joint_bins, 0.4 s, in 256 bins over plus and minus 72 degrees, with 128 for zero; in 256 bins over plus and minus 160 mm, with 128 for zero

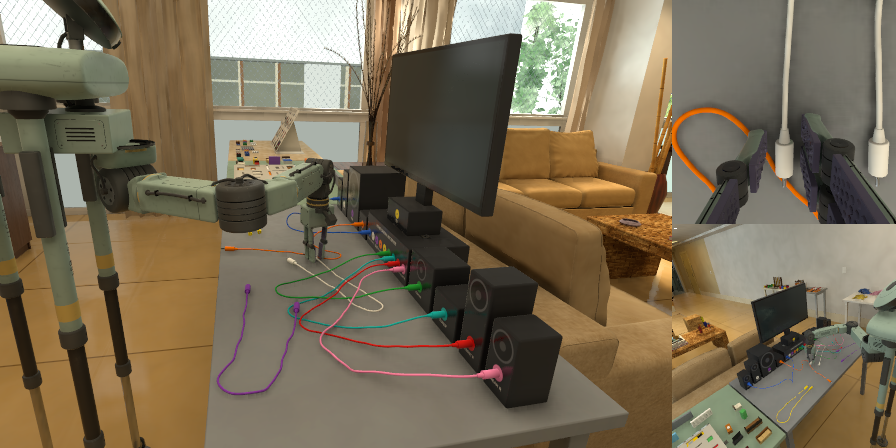R joints 50 93 -88 109 94 -90 -51, 695 47 22, -1 2 -100, -94 -35 0, 26. Torso joints 583. Base. Camera 481 -1053 487, 23 92 -32, 97 -23 4

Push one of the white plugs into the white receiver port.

128 128 128 128 128 128 128 0 128 128 128 128
